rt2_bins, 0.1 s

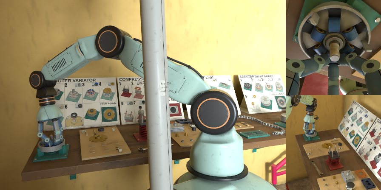R 390 413 62, -22 -9 -97, -15 -98 12, 9, tips 0 -14 147, 12 8 147, -7 4 143. Base. Camera -444 421 411, 88 -42 -20, -43 -90 1

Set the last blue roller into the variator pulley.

0 128 128 128 128 128 128 238 128 126 128 130 130 128 127 128 128 128 128 128
